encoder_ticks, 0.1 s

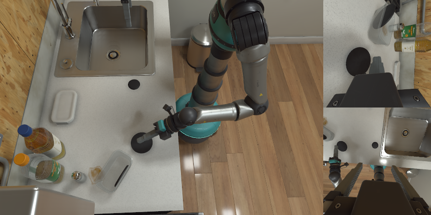R joints 123 4 -97 70 -57 97 -114, 396 63 421, 0 0 -100, 0 -100 0, 80. L joints -26 23 21 116 20 -40 95, 377 393 71, 80 20 -56, 57 3 82, 0. Torso joints 414. Camera 323 687 984, -4 -43 -90, -100 4 2
3448,2090,942,2846,1395,3149,754,80,1751,2310,2281,3365,2279,1590,3124,0,414

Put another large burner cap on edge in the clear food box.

3447,2091,942,2847,1395,3149,754,80,1759,2331,2268,3338,2324,1582,3146,0,415
